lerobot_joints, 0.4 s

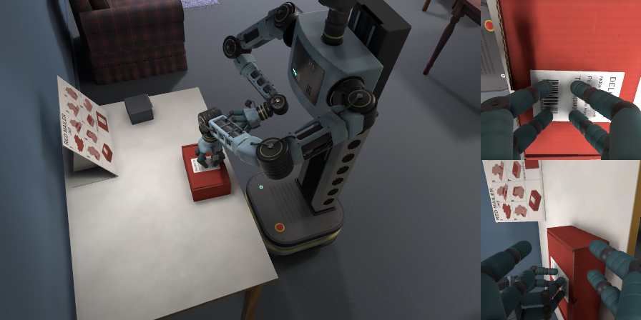R joints 39 38 -115 128 -40 -105 -71, 333 -113 755, 91 -6 -40, -40 3 -91, 59, tips 19 -38 131, 19 37 131, -19 38 131, -19 -38 131. L joints 74 13 -100 85 74 -74 -108, 440 -4 726, 3 -1 -100, 100 -6 3, 18, tips 19 17 131, 19 -17 131, -19 -17 131, -19 17 131. Torso joints 623. Base. Camera 675 832 1839, -24 -57 -79, -94 33 5
{"right_j1.pos": 39.4, "right_j2.pos": 37.7, "right_j3.pos": -115.2, "right_j4.pos": 127.7, "right_j5.pos": -39.5, "right_j6.pos": -104.6, "right_j7.pos": -71.4, "right_grip.pos": 53, "right_thumb_x.pos": 18.7, "right_thumb_y.pos": -37.7, "right_thumb_z.pos": 130.9, "right_index_x.pos": 18.6, "right_index_y.pos": 37.4, "right_index_z.pos": 131.1, "right_middle_x.pos": -18.6, "right_middle_y.pos": 38.0, "right_middle_z.pos": 131.1, "right_ring_x.pos": -18.6, "right_ring_y.pos": -37.6, "right_ring_z.pos": 131.0, "left_j1.pos": 74.0, "left_j2.pos": 13.3, "left_j3.pos": -100.3, "left_j4.pos": 84.8, "left_j5.pos": 73.7, "left_j6.pos": -74.3, "left_j7.pos": -108.4, "left_grip.pos": 16, "left_thumb_x.pos": 18.8, "left_thumb_y.pos": 17.2, "left_thumb_z.pos": 130.8, "left_index_x.pos": 18.6, "left_index_y.pos": -16.6, "left_index_z.pos": 130.8, "left_middle_x.pos": -18.6, "left_middle_y.pos": -16.5, "left_middle_z.pos": 131.0, "left_ring_x.pos": -18.6, "left_ring_y.pos": 16.7, "left_ring_z.pos": 130.9, "t1.pos": 623.4, "forward.pos": 0.0, "left.pos": 0.0, "turn_left.pos": 0.0}

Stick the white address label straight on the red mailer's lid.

{"right_j1.pos": 39.4, "right_j2.pos": 37.7, "right_j3.pos": -115.1, "right_j4.pos": 127.8, "right_j5.pos": -39.5, "right_j6.pos": -104.7, "right_j7.pos": -71.5, "right_grip.pos": 53, "right_thumb_x.pos": 18.7, "right_thumb_y.pos": -38.2, "right_thumb_z.pos": 130.8, "right_index_x.pos": 18.6, "right_index_y.pos": 38.1, "right_index_z.pos": 131.1, "right_middle_x.pos": -18.6, "right_middle_y.pos": 38.4, "right_middle_z.pos": 131.1, "right_ring_x.pos": -18.6, "right_ring_y.pos": -38.2, "right_ring_z.pos": 130.9, "left_j1.pos": 75.9, "left_j2.pos": 15.5, "left_j3.pos": -100.5, "left_j4.pos": 88.2, "left_j5.pos": 75.0, "left_j6.pos": -74.9, "left_j7.pos": -107.6, "left_grip.pos": 30, "left_thumb_x.pos": 18.8, "left_thumb_y.pos": 30.7, "left_thumb_z.pos": 130.7, "left_index_x.pos": 18.6, "left_index_y.pos": -31.1, "left_index_z.pos": 130.8, "left_middle_x.pos": -18.6, "left_middle_y.pos": -31.1, "left_middle_z.pos": 130.5, "left_ring_x.pos": -18.6, "left_ring_y.pos": 31.2, "left_ring_z.pos": 130.9, "t1.pos": 622.7, "forward.pos": 0.1, "left.pos": 0.0, "turn_left.pos": 0.0}
